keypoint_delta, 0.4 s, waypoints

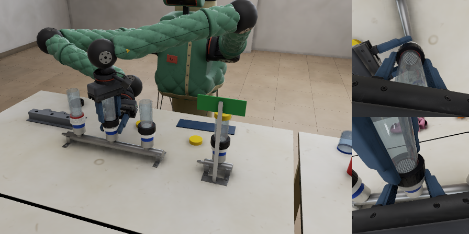R -214 524 888, -22 36 -91, -97 0 24, 51. L -215 474 886, 0 100 0, -69 0 -72, 54. Base. Camera 612, 0 48 88, 100 -1 0

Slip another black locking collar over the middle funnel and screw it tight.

R500500500490500503511500498 L499501501492499520508499477
